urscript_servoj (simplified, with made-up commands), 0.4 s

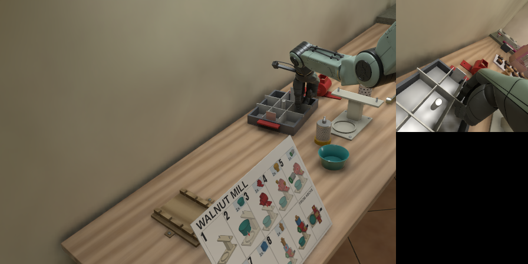R joints 27 29 54 -24 -65 61, 620 -341 887, 2 15 -99, 15 -98 -15, 13, tips 19 39 148, 26 71 149, 5 71 148, -13 49 80. Torso joints 836. Base. Camera -20 924 1692, 58 -61 -54, -76 -64 -9
servoj([0.4789, 0.4980, 0.9443, -0.4119, -1.1364, 1.0731])
rq_move(227)
set_thumb([0.019, 0.039, 0.148])
set_index([0.026, 0.071, 0.149])
set_middle([0.005, 0.071, 0.148])
set_ring([-0.013, 0.049, 0.080])
set_torso([0.836])
set_base([0.000, 0.000, 0.0000])

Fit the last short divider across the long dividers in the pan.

servoj([0.4791, 0.4946, 0.9617, -0.4092, -1.1490, 1.0668])
rq_move(208)
set_thumb([0.019, 0.035, 0.148])
set_index([0.031, 0.078, 0.150])
set_middle([0.008, 0.078, 0.149])
set_base([0.000, 0.000, 0.0001])
